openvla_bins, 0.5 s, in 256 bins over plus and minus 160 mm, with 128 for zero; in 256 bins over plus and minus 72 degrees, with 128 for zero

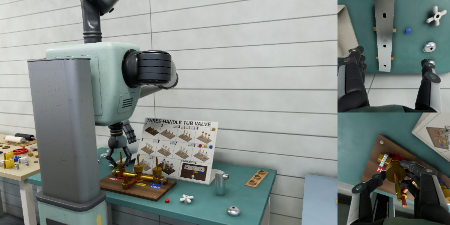R -238 252 1359, 8 98 16, 99 -10 11, 37, tips 0 -24 143, 23 22 145, 0 31 147, -23 14 144. L -271 153 1617, 4 98 18, -85 -6 52, 126, tips 0 76 145, 23 -73 146, 0 -74 147, -23 -75 147. Base. Camera 545, -4 -99 -17

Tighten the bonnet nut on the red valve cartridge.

128 127 131 133 229 144 44 128 128 128 128 128 128 128 128 128 128 128 128 128 128 128 128 128 128 255 128 128 128 128 128 128 128 128 128 128 128 128 128 128 128
